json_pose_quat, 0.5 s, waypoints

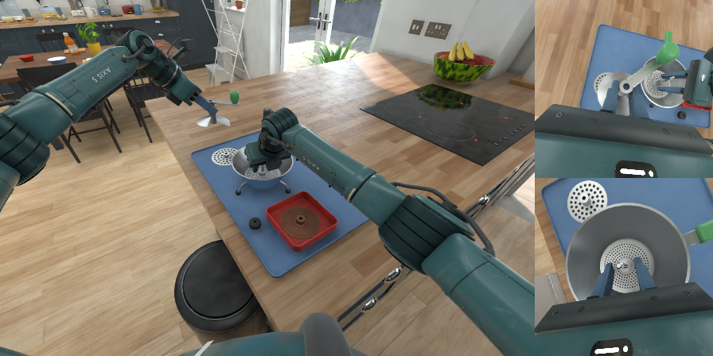R 621 134 73, 42 28 -86, 56 -83 0, 36. L 676 290 208, 44 -47 -77, -73 -68 0, 18. Base. Head 11 41. Camera 112 17 486, 74 15 -66, 20 -98 0
{"right": {"position": [0.621, 0.134, 0.073], "rotation": [0.075, -0.923, -0.281, -0.253], "gripper": 0.036}, "left": {"position": [0.676, 0.290, 0.208], "rotation": [0.137, 0.863, -0.373, 0.313], "gripper": 0.018}, "base": [0.000, 0.000, 0.000], "head": [0.200, 0.720]}

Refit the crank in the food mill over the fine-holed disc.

{"right": {"position": [0.604, 0.086, 0.155], "rotation": [0.066, -0.927, -0.252, -0.269], "gripper": 0.041}, "left": {"position": [0.663, 0.255, 0.206], "rotation": [0.178, 0.807, -0.476, 0.300], "gripper": 0.008}, "head": [0.200, 0.719]}
